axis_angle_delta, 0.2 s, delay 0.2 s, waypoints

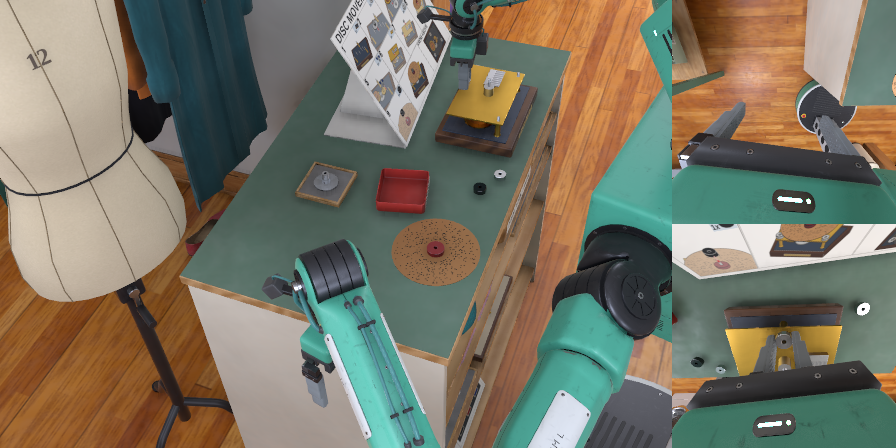R 593 -309 98, -1 0 -100, 34 -94 0, 23. L 348 488 224, 0 0 -100, 0 -100 0, 110. Base. Camera -75 965 1209, 44 -52 -73, -82 -57 -9

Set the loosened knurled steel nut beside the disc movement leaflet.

right position: 0.0 1.0 2.3; rotation: -0.41 -0.63 -0.66 0.1; gripper: 0.0
left position: 0.0 0.0 0.0; rotation: 0.43 -0.90 -0.01 0.1
base: 0.0 0.0 0.0
